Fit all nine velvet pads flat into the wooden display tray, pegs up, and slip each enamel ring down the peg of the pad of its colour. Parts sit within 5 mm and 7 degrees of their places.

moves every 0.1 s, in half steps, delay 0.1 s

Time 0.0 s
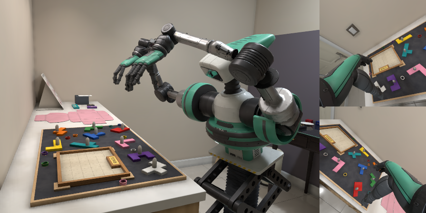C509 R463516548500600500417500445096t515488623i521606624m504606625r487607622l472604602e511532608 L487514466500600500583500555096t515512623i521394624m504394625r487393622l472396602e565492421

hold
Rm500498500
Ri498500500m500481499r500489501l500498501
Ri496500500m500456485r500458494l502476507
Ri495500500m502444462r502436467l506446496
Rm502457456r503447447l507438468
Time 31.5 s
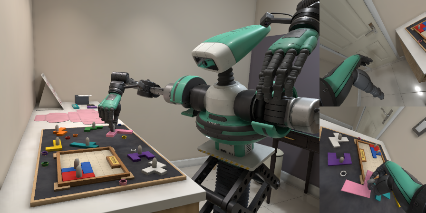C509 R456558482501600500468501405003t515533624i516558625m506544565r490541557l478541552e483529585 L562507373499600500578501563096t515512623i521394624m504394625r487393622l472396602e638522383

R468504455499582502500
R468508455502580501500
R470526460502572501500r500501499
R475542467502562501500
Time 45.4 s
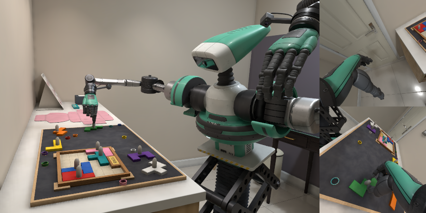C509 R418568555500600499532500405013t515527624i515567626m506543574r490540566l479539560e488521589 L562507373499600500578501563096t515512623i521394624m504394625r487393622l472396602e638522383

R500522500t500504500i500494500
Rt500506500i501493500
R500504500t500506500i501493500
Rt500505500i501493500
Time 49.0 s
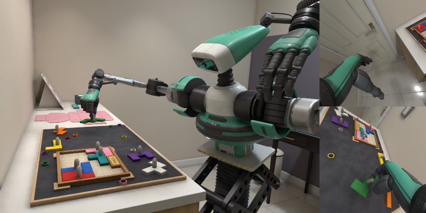C509 R422558535500600500478500402003t515533625i517558626m506545562r490543556l478542551e497525596 L562507373499600500578501563096t515512623i521394624m504394625r487393622l472396602e638521383

R518496385497582503500
R520502386500580500500
R519498384500580500500e433504453
R516498385499582502500e415498429
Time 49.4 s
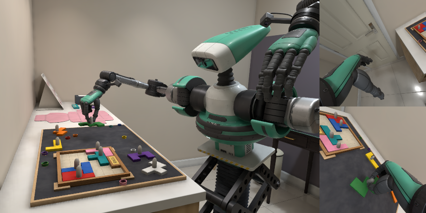C509 R426558512500600501429500430003t517533624i517558626m506545562r490543556l478542551e494527594 L562507373499600500578501563096t515512623i521394624m504394625r487393622l472396602e639521383

R515500384499582502500e403490404 Le496502498
R515496384497582501500e403460380
R514500386500582500500e415428357 Le495506498
R509496386502582501500e434418339
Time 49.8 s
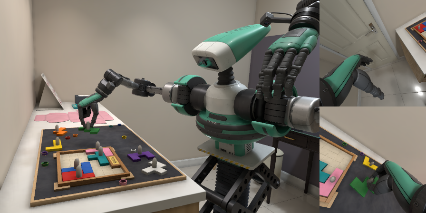C509 R430558488501600499402501480003t517533624i517558626m506545562r490543556l478542551e475524575 L562507373499600500578501563096t515512623i521394624m504394625r487393622l472396602e638522383

R509496386499582502500t500512497e452436323
R511504387499582502500e470464318 Le501502503
R509504386500580500500e496470317
R509506386500578500500e524462314
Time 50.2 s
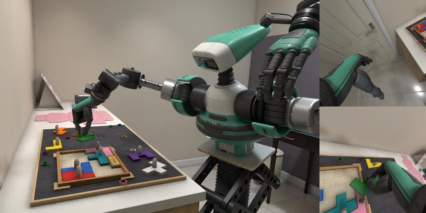C509 R432558465500600500408500538003t517533625i517558626m506545562r490543556l478542551e465511540 L562507373499600500578500563096t515512623i521394624m504394625r487393622l472396602e638522382

R510522399499572502500e541478330
R507536416498562504500e544512358
R504540443497542501500e532528403
R502534470497524501500
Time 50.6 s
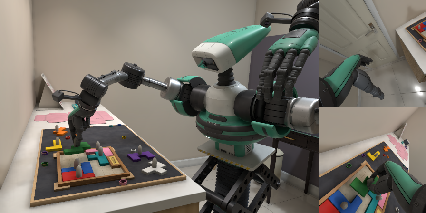C509 R433562444500600500439500579003t516533625i517558626m506545562r490543556l478542551e472508505 L562507372499600500578501563096t515512623i521394624m504394625r487393622l472396602e638521383

R500518489
R499504497
R500500500500500500500
hold
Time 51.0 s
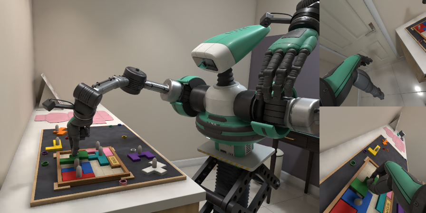C509 R434567439499600499448500585003t516533625i517558626m506545562r490543556l478542551e474511498 L562507373499600500578501563096t515512623i521394624m504394625r487393622l472396602e638522382

hold
R500502500503494499500
R502504501503490497500
R503508499503492497500
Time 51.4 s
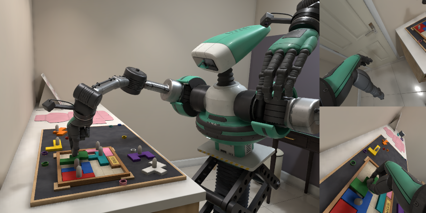C509 R434567439500600500447500585003t516533625i517558626m506545562r490543556l478542551e474512498 L562507372499600500578501563096t515512623i521394624m504394625r487393622l472396602e638522383

R502512501
R500514500
R500514500
R501512498
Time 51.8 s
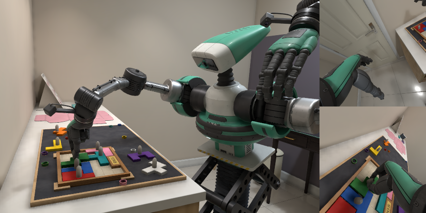C509 R434570439501600502444499583003t516533625i517558626m506545562r490543556l478542551e474513498 L562507372499600500578501563096t515512623i521394624m504394625r487393622l472396602e638522383

R503510497500502500500
hold
R501506498
R500502500
